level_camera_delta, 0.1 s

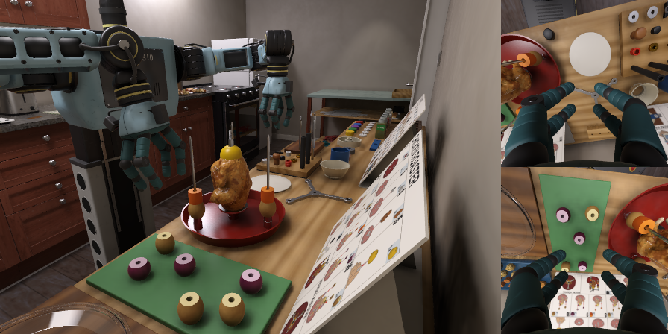R -168 196 503, 22 97 -10, 40 0 92, 51, tips 18 -33 131, 19 33 131, -19 34 131, -19 -33 131. L 76 176 870, 0 100 0, 65 0 76, 27, tips 18 21 131, 19 -22 131, -19 -21 131, -19 21 131. Base. Camera 1197, -1 34 94, 100 2 0

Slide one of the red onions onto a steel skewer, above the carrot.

R510574481500495502501i500500500m500500500r500500500 L500500500500500500499t500500500i500501500m500500500r500500500
